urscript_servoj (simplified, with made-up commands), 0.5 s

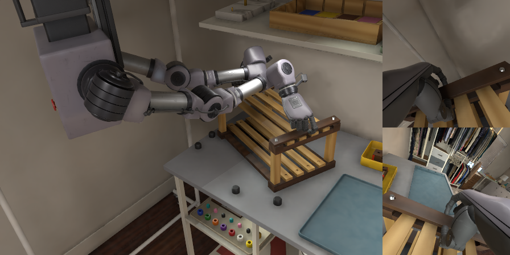R joints 55 -18 32 -49 -99 113, 659 -197 208, 12 -7 -99, -15 -99 5, 15, tips 15 25 108, 23 66 111, 5 45 62, -12 43 55, -28 40 51. L joints 56 -17 31 -47 -98 115, 661 207 204, 13 5 -99, 18 -98 -3, 15, tips 15 -25 108, 23 -66 109, 5 -45 62, -12 -43 56, -28 -40 51. Torso joints 688. Base. Camera -53 -1011 924, 29 79 -54, 91 -40 -11
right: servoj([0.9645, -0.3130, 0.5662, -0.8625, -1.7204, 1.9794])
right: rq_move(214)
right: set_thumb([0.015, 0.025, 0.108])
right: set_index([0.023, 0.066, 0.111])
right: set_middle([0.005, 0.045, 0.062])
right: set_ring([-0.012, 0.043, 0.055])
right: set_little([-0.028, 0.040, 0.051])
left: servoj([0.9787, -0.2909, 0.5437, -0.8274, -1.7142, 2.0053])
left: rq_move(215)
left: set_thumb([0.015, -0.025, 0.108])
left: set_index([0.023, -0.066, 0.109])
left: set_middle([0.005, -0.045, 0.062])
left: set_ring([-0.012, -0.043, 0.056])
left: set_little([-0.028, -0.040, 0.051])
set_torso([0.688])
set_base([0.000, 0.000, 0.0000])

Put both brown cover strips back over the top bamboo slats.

right: servoj([0.9637, -0.3159, 0.5637, -0.8621, -1.7200, 1.9825])
right: rq_move(254)
right: set_thumb([0.016, 0.033, 0.105])
right: set_index([0.022, 0.058, 0.107])
right: set_middle([0.005, 0.045, 0.063])
right: set_ring([-0.012, 0.042, 0.056])
right: set_little([-0.028, 0.041, 0.051])
left: servoj([0.9816, -0.2935, 0.5288, -0.8295, -1.7109, 2.0152])
left: rq_move(255)
left: set_thumb([0.017, -0.032, 0.106])
left: set_index([0.022, -0.057, 0.106])
left: set_ring([-0.012, -0.042, 0.056])
